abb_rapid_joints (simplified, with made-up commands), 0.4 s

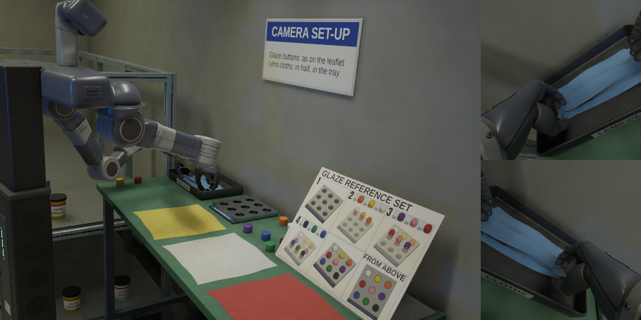R joints -1 70 -95 63 26 -69 95, 614 49 27, 17 4 -98, 96 -22 16, 27, tips 15 26 125, 24 68 125, 6 68 126, -10 40 66, -21 39 60. L joints 3 37 15 67 17 -64 -31, 657 247 26, 14 -11 -98, -97 19 -15, 27, tips 15 -26 124, 24 -68 126, 6 -69 126, -10 -41 65, -21 -39 59. Torso joints 608. Base. Camera -525 -1304 627, 67 69 -26, 73 -68 6
T_ROB_R: MoveAbsJ [-0.8,69.7,-94.7,62.7,25.6,-69.5,94.8], v10, fine, tool0;
T_ROB_R: g_MoveTo 26.8;
T_ROB_R: Set_thumb [14.9,26.1,124.5];
T_ROB_R: Set_index [23.8,67.8,125.4];
T_ROB_R: Set_middle [6.2,68.2,125.6];
T_ROB_R: Set_ring [-9.8,40.1,66.0];
T_ROB_R: Set_little [-21.4,39.1,59.6];
T_ROB_L: MoveAbsJ [3.4,36.9,15.0,67.1,17.3,-64.5,-30.6], v10, fine, tool0;
T_ROB_L: g_MoveTo 27.5;
T_ROB_L: Set_thumb [15.0,-25.7,124.4];
T_ROB_L: Set_index [23.6,-67.6,125.8];
T_ROB_L: Set_middle [6.2,-68.7,125.5];
T_ROB_L: Set_ring [-9.8,-40.5,64.7];
T_ROB_L: Set_little [-21.4,-39.3,59.2];
Set_torso [607.9];
Set_base [0.0,0.0,0.0];

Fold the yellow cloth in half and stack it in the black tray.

T_ROB_R: MoveAbsJ [0.0,72.7,-94.4,65.8,28.2,-72.1,94.1], v80, fine, tool0;
T_ROB_R: g_MoveTo 26.7;
T_ROB_R: Set_thumb [15.2,25.8,124.8];
T_ROB_R: Set_index [23.4,67.5,125.8];
T_ROB_R: Set_middle [6.0,68.0,125.8];
T_ROB_R: Set_ring [-9.8,40.1,66.4];
T_ROB_R: Set_little [-21.1,39.3,60.1];
T_ROB_L: MoveAbsJ [3.6,38.3,14.7,70.3,16.4,-68.7,-28.9], v80, fine, tool0;
T_ROB_L: g_MoveTo 26.6;
T_ROB_L: Set_thumb [14.9,-25.2,124.5];
T_ROB_L: Set_index [23.6,-67.5,125.8];
T_ROB_L: Set_middle [6.3,-67.5,125.4];
T_ROB_L: Set_ring [-9.8,-40.5,66.3];
T_ROB_L: Set_little [-20.8,-39.6,58.4];
Set_torso [607.1];
